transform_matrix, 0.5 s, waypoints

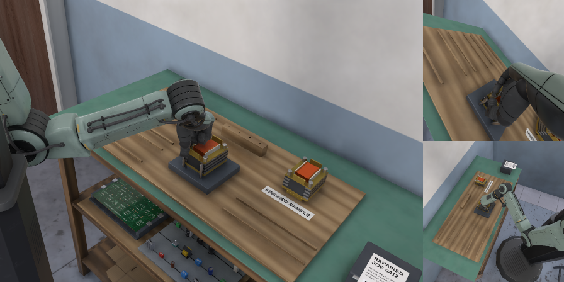R 201 -452 88, 0 0 -100, 91 -41 0, 5, tips 23 38 129, 24 73 131, 8 52 89, -13 48 80. Base. Camera -632 -324 744, 79 -18 -59, -16 -98 9
matrix: 0.412 0.911 0.004 0.201 0.911 -0.412 -0.002 -0.452 0.000 0.005 -1.000 0.088; gripper: 0.005; thumb: 0.023 0.038 0.129; index: 0.024 0.073 0.131; middle: 0.008 0.052 0.089; ring: -0.013 0.048 0.080
base: 0.000 0.000 0.000

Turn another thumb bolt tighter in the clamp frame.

matrix: 0.412 0.911 0.004 0.201 0.911 -0.412 -0.001 -0.453 0.001 0.004 -1.000 0.088; gripper: 0.000; thumb: 0.024 0.055 0.121; index: 0.027 0.057 0.123; middle: 0.008 0.051 0.085; ring: -0.013 0.048 0.076
